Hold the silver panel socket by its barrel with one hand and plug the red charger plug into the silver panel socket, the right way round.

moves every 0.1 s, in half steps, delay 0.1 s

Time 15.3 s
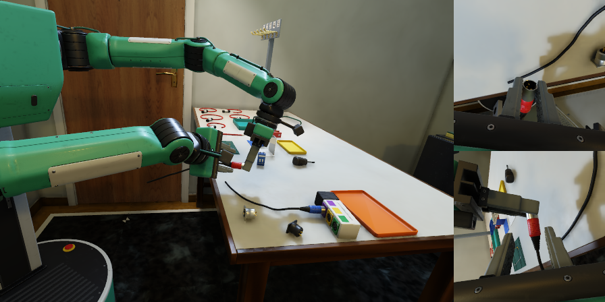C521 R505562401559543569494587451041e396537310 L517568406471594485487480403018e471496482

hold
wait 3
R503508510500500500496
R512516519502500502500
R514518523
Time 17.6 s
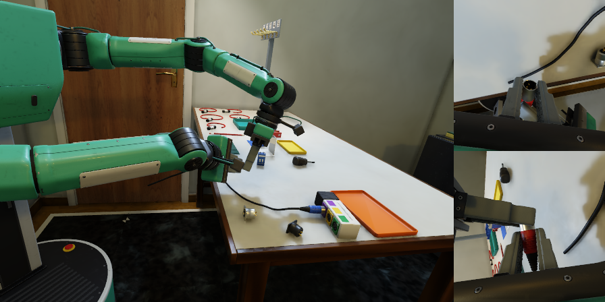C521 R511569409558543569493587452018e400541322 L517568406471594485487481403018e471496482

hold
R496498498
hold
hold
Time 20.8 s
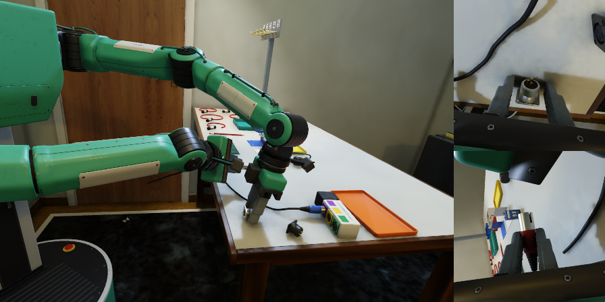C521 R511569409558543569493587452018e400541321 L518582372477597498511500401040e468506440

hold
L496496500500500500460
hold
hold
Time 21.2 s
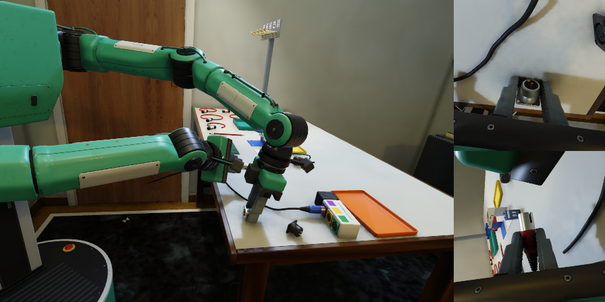C521 R511569409558543569493587452018e400541321 L518582372477597498511500401023e468506440

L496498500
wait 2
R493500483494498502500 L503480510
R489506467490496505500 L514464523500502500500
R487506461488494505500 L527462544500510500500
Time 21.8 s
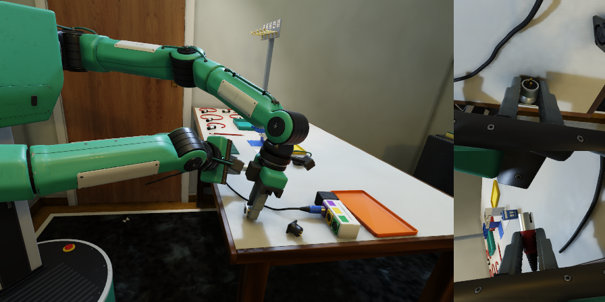C521 R511569406557546568492586449018e400540320 L519580374477597498511500401023e469505441

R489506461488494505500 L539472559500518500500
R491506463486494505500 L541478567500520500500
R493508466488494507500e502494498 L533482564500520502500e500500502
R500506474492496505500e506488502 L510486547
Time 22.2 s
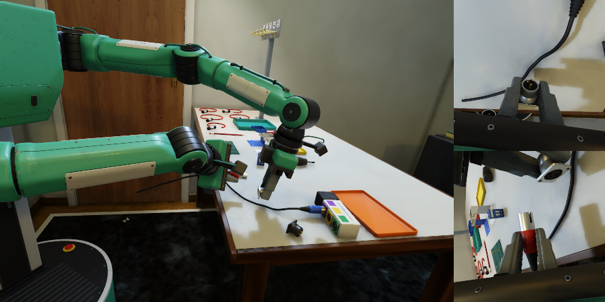C521 R509571398552555566491580441018e399537316 L528575387477597500498500400023e470503445

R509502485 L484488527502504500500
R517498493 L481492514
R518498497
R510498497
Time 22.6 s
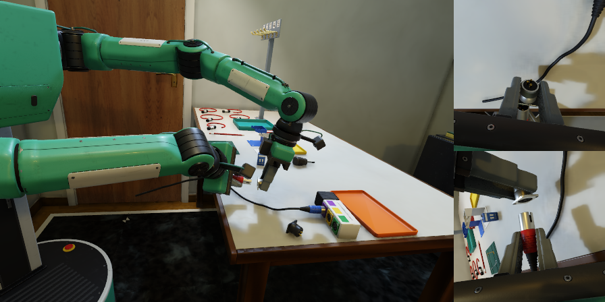C521 R512573395550557566491579439018e400536317 L527573392477597502494500400023e471500452

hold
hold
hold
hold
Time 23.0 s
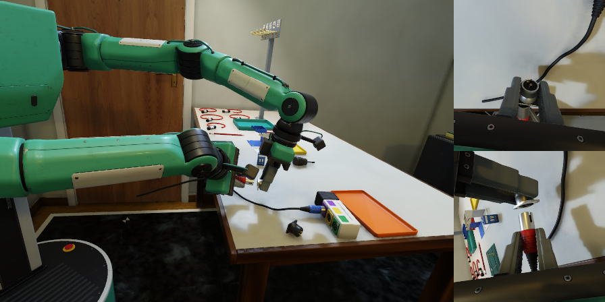C521 R513573395550557565491579439018e401536319 L527573392476597502494501400023e471500452

hold
hold
hold
hold
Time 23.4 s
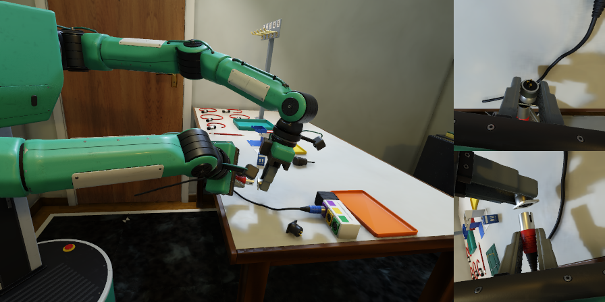C521 R513573395550557565491579439018e401535319 L527573392476597502494500400023e471500452

hold
hold
hold
hold
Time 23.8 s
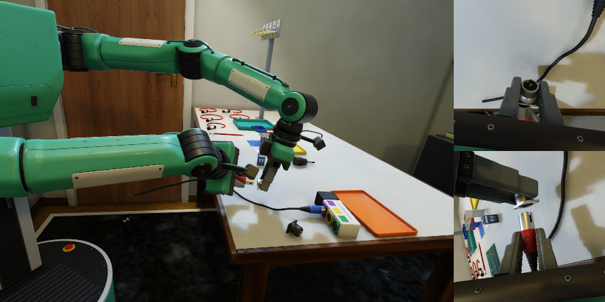C521 R513573395550557565491579439018e401535319 L527573392476597502494500400023e471500452

hold
R500502500495506490500
R502506500492510481500
R504504498492512477500
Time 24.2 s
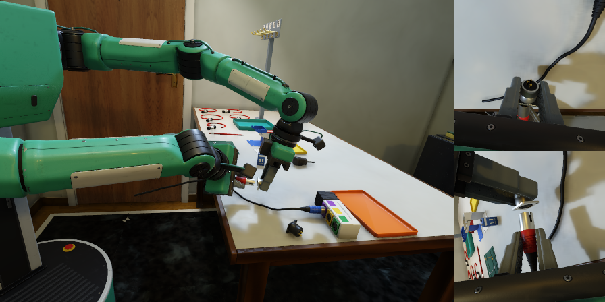C521 R514573395555556563493578437018e401535318 L527573392476597502494500400023e471500452

R506504498492510479500
R504500500495506486500
R500498500
hold
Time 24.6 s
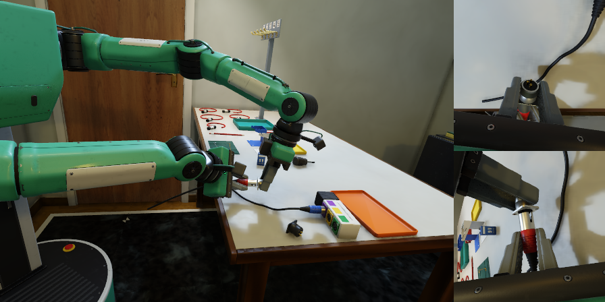C521 R515574395565551557499575434018e400535316 L527573392476597502494500400023e471500452

hold
hold
hold
hold
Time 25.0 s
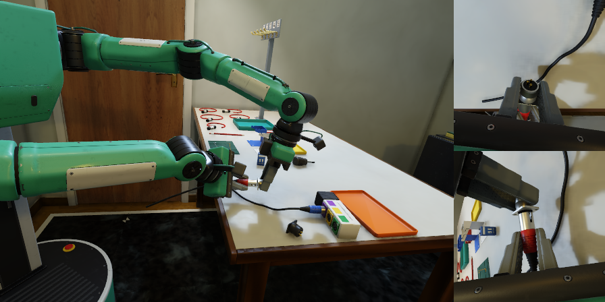C521 R515574394565551557499575434018e400535316 L527573392476597502494500400023e471500452

R500498500502500500500
R504498500504500498500
R506496500
R508494497
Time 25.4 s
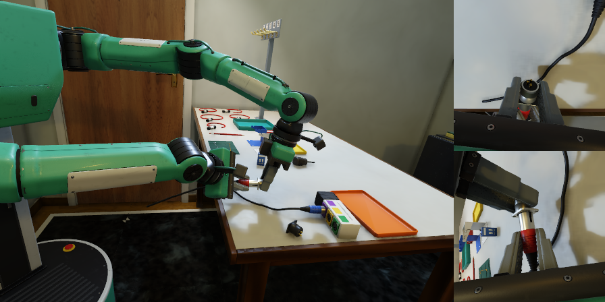C521 R516575394565549558499576435018e400536316 L527573392477597502494500400023e471500452

hold
R500496500
hold
hold
R506496500498502498500
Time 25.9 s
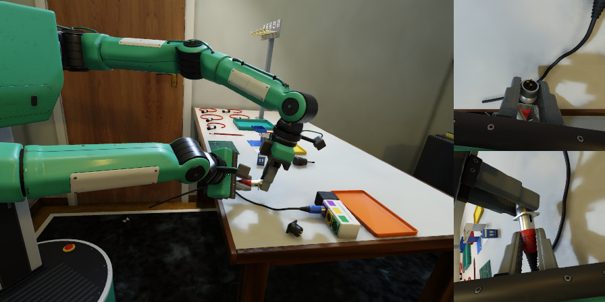C521 R517574394565549558499576435018e400537318 L527573392477597502494500400023e471500452

R514496499498502496500
R514496499 L492498501
R512496497500502498500 L486498499
R514494495500504496500 L480498498500502504500
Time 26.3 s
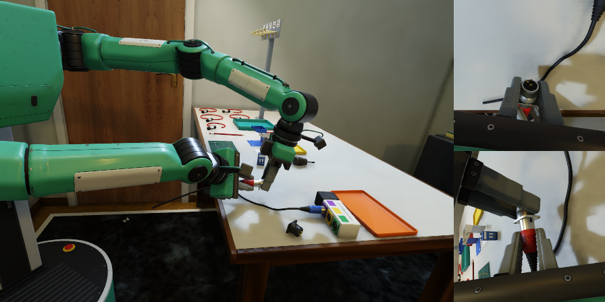C521 R519574395566549557500576435018e401537319 L528573393478597502494501400023e471500452

R514494495 L478498498
hold
L482500497
R508496495 L486500497
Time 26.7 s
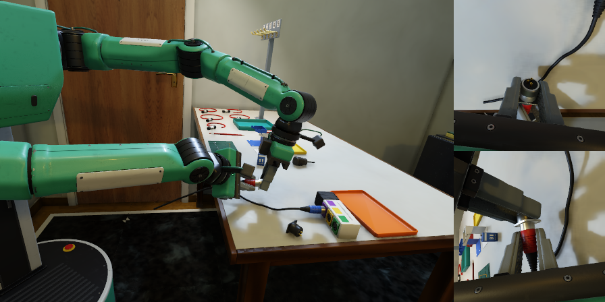C521 R520574395566549557501576435018e401537320 L527573393478598502494500400023e471499453

R502496496 L490500497
R494496496500502500500 L494498496500500504500
R488496499 L496498498
R488496501 L498498500500500498500
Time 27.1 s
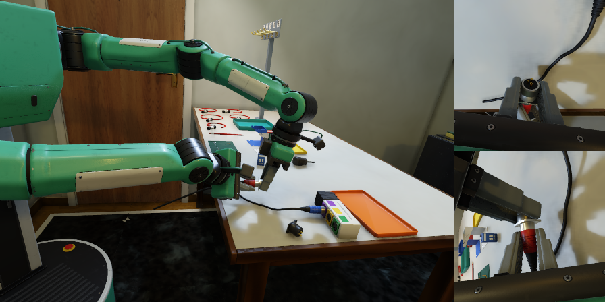C521 R520574394566549557500576435018e401536320 L527573392476597502493500400023e471500452

hold
L502496502500498498500
hold
hold
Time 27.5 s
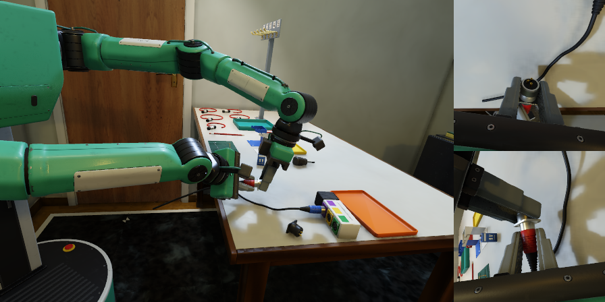C521 R519574394567549556500576434018e401536319 L527573392476597502494500400023e471500452

R492496501500498500522 L500498502
R494496500 L498498502
hold
R492494497
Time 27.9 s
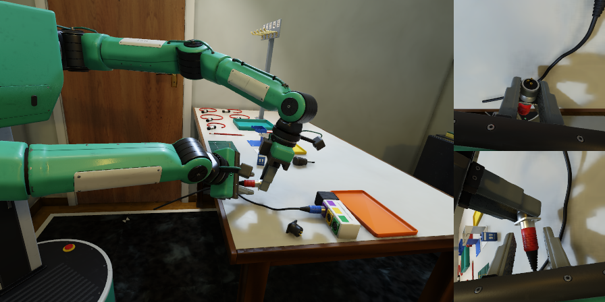C521 R519574394566549557500576434040e401536319 L527573392477597502494500400023e471500452

R475484486
R458470473
R447458466
R443450464 L496496496500498500500
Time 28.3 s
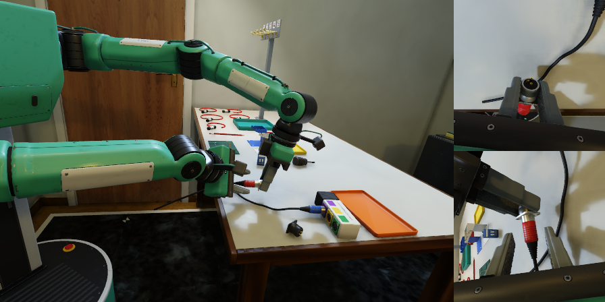C521 R515571391567549556500576434040e398534312 L527573392477597502494500400023e471500452

R439442463500500500500 L496500478500488500500
R435438461 L495506456500476498500
R435434459 L494508448500472498500
R439440465 L496508450498474498500
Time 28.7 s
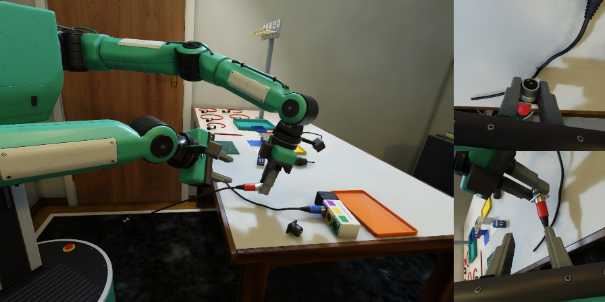C521 R502559383567549556500576434040e390528296 L527574387477597500504500400023e470502448

R462462479 L497512460498480498500
R488486495 L498518470500486498500
L498524478
R498498502 L497526484
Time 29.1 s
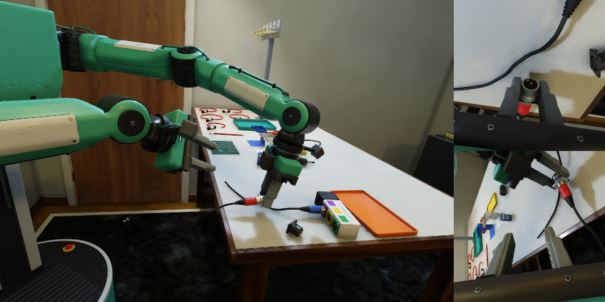C521 R494551377567549556500576435040e385524288 L527577378478597495520500402023e468506440

L495518492
L496508498
hold
hold
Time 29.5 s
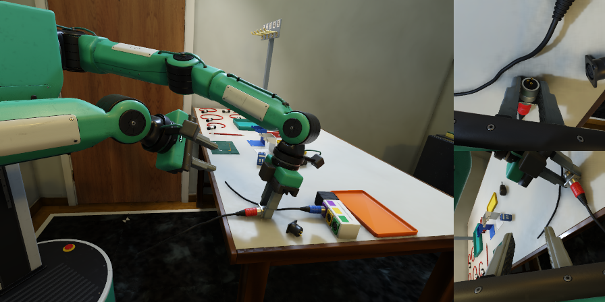C521 R494551377567549557500576435040e385524288 L527582375478597495520500402023e467510435

hold
hold
hold
R500498502
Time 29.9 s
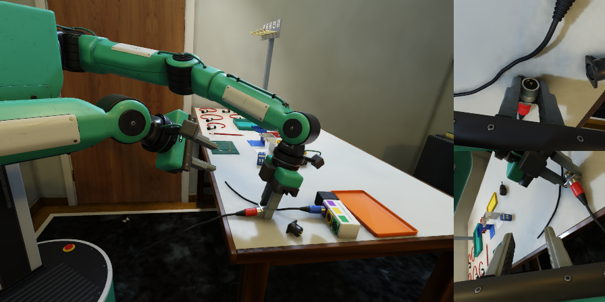C521 R494551377567549557500576435040e385524288 L527582375478597495520500402023e466510435

hold
R498498502
hold
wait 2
L494500502500500498513
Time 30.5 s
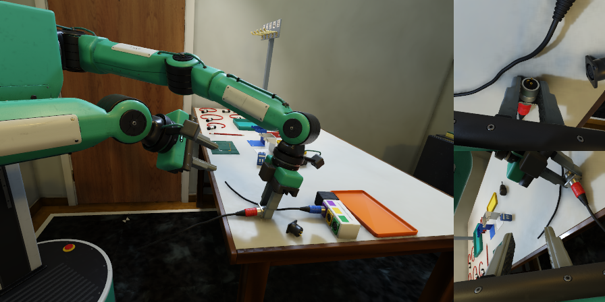C521 R494551378567549557500576435040e385524289 L527582375478597495520500402023e466510435

hold
hold
hold
L496490500
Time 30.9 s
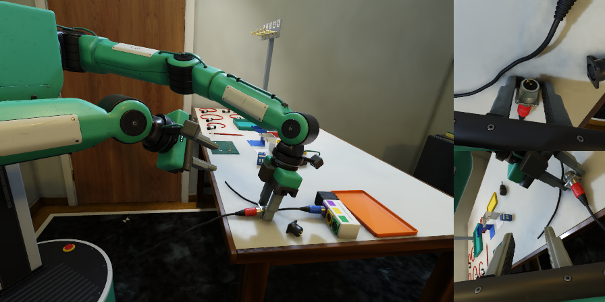C521 R494551378567549557500576435040e385524289 L527583376479598495520500402036e467510436

L496472500
L492454503e502472504
L488440507e505458518
L483432509
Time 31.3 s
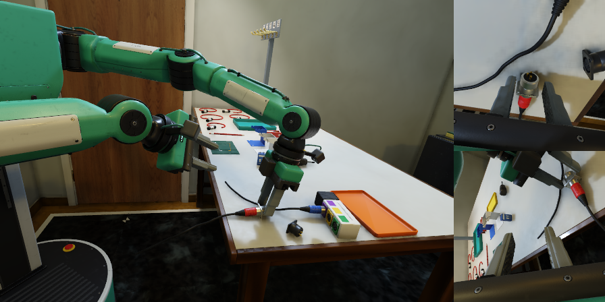C521 R494551378567549557500576435040e385524289 L527578375479598495520499402036e468506438

L477426514
L477432514
L485460509
L492488503500500502500
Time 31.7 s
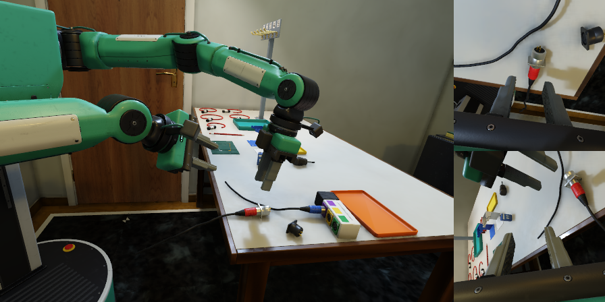C521 R494551378567549557500576435040e385524289 L523562378479598495520499402036e470494448

hold
hold
hold
hold
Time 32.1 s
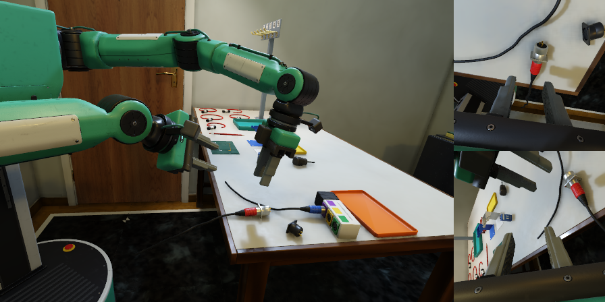C521 R494551378567549557500576435040e385524289 L522561378478598495520500402036e470494448

hold
hold
hold
hold
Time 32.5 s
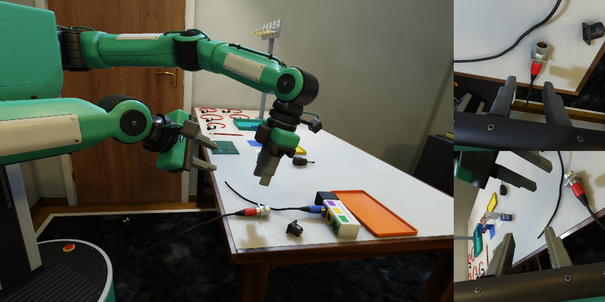C521 R494551378567549557500576435040e385524289 L522561378478598495520499402036e470494448

hold
hold
hold
hold
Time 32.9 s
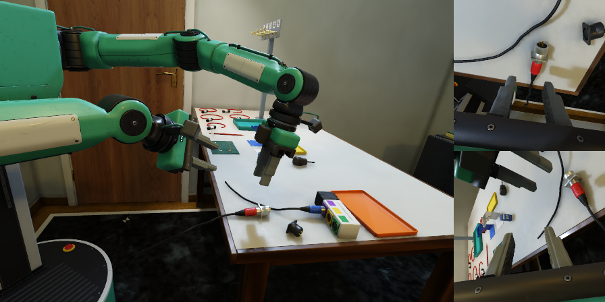C521 R494551378567549557500576435040e385524289 L522561378478598495520500402036e470494448

done
